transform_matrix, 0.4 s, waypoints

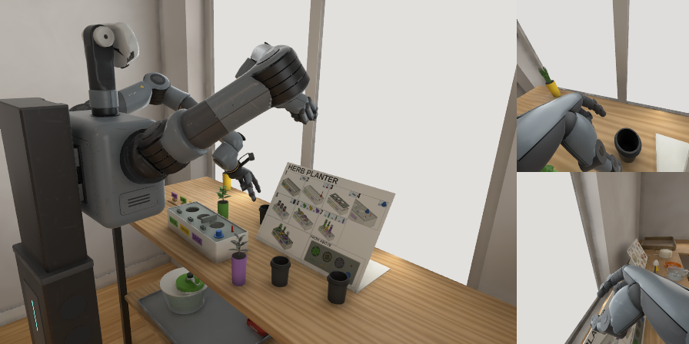R 573 -232 451, 70 10 -71, 14 -99 0, 18, tips 17 22 124, 26 70 125, 6 44 75, -13 40 66. L 612 10 123, 23 -38 -89, -79 -61 5, 52, tips 16 0 124, 28 -93 125, 6 -44 75, -13 -40 67. Camera -349 -885 616, 71 65 -29, 68 -73 3
right matrix: 0.705 0.139 0.696 0.573 0.101 -0.990 0.095 -0.232 0.702 0.003 -0.712 0.451; gripper: 0.018; thumb: 0.017 0.022 0.124; index: 0.026 0.070 0.125; middle: 0.006 0.044 0.075; ring: -0.013 0.040 0.066
left matrix: 0.561 -0.794 0.235 0.612 -0.697 -0.606 -0.384 0.010 0.447 0.052 -0.893 0.123; gripper: 0.052; thumb: 0.016 0.000 0.124; index: 0.028 -0.093 0.125; middle: 0.006 -0.044 0.075; ring: -0.013 -0.040 0.067

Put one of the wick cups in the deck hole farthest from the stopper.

right matrix: 0.704 0.139 0.696 0.572 0.101 -0.990 0.095 -0.232 0.703 0.003 -0.712 0.451; thumb: 0.017 0.023 0.124; index: 0.026 0.071 0.125; middle: 0.006 0.044 0.074
left matrix: 0.563 -0.791 0.241 0.613 -0.694 -0.610 -0.382 0.011 0.449 0.048 -0.892 0.119; thumb: 0.017 0.000 0.124; index: 0.027 -0.093 0.125
